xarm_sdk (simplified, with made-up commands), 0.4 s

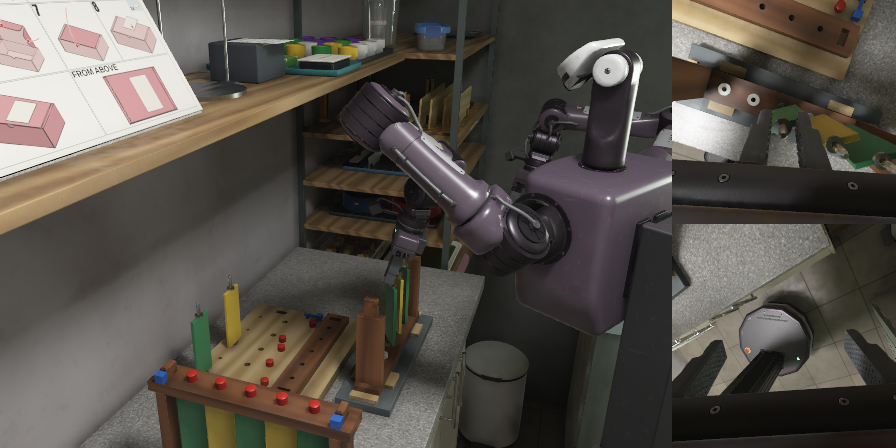R 440 -345 232, 5 29 -95, 11 -95 -29, 110. L 407 172 219, 22 22 -95, 71 -70 0, 22. Base. Camera -476 1026 828, 73 -58 -37, -62 -78 0
right.set_servo_cartesian([440.5, -344.7, 232.0, -163.4, -4.7, 5.1])
right.set_gripper_position(850)
left.set_servo_cartesian([407.4, 171.8, 219.0, -179.8, -18.1, 45.3])
left.set_gripper_position(167)
base.move(0.0, 0.0, 0.0)

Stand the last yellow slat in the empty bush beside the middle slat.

right.set_servo_cartesian([440.1, -344.8, 232.1, -163.4, -4.7, 5.2])
left.set_servo_cartesian([460.8, 214.9, 238.0, -180.0, -17.7, 39.2])
left.set_gripper_position(190)
